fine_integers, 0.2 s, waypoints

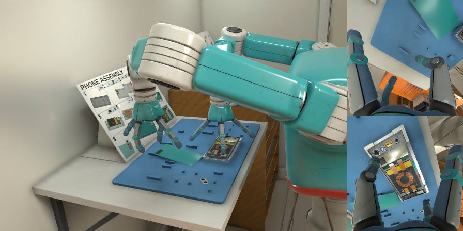R 337 5 56, -1 0 -100, -32 95 0, 126, tips 0 -72 123, 96 0 108, 0 72 123, -96 0 109. L 481 207 126, 0 1 -100, -22 -98 -1, 59, tips 0 36 123, 96 0 108, 0 -37 124, -96 0 109. Base. Camera 83 892 480, 40 -85 -33, -91 -39 -9
33728,471,5647,5026,-30952,-10,12610,0,-7182,12335,9642,0,10838,0,7218,12348,-9623,0,10859,48140,20709,12572,-31166,3472,50,5900,0,3577,12341,9607,0,10844,0,-3663,12356,-9610,0,10854,0,0,0

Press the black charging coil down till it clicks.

33726,470,5640,5025,-30951,-10,12610,0,-7010,12359,9634,0,10831,0,7295,12348,-9645,0,10852,48145,20708,12569,-31167,3473,50,5863,0,3571,12344,9634,0,10819,0,-3709,12343,-9638,0,10828,-2,0,3
